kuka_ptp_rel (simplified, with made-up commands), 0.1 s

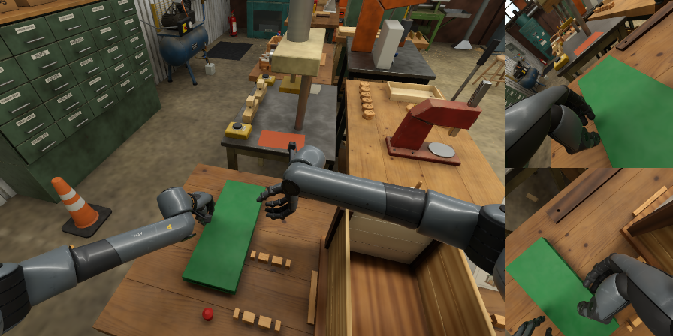R joints 56 45 -69 94 72 -63 151, 604 -40 193, 11 80 -59, 3 -60 -80, 26, tips 17 26 124, 25 68 125, 6 68 124, -14 68 121. L joints 38 44 -67 84 27 -39 51, 628 159 88, 0 0 -100, -97 26 0, 22, tips 17 -27 124, 25 -66 124, 6 -66 125, -14 -66 121. Torso joints 836. Base. Head 0 43. Camera 133 0 776, 73 0 -68, 0 -100 0

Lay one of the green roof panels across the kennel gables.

R: PTP_REL {A1 -0.97, A2 -2.17, A3 -0.67, A4 -3.18, A5 -0.02, A6 1.87, A7 1.35}
R: GRIP(26.1)
L: PTP_REL {A1 0.00, A2 -0.04, A3 -0.01, A4 -0.08, A5 0.00, A6 0.05, A7 -0.01}
